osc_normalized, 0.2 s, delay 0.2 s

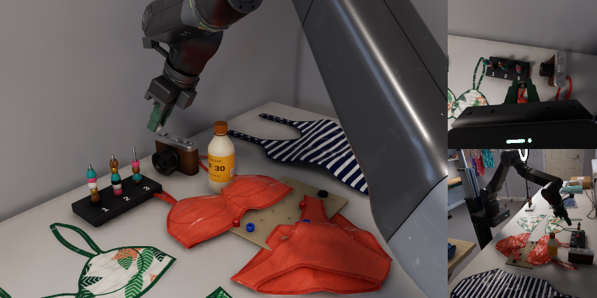R 806 -123 183, 45 21 -87, 41 -91 -1, 17. Base. Camera 77 274 526, 70 -55 -45, -62 -78 -1

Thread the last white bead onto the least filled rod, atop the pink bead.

[0.054, 0.046, -0.071, 0.000, 0.000, 0.000, 1.00, 0.000, 0.000, 0.000]
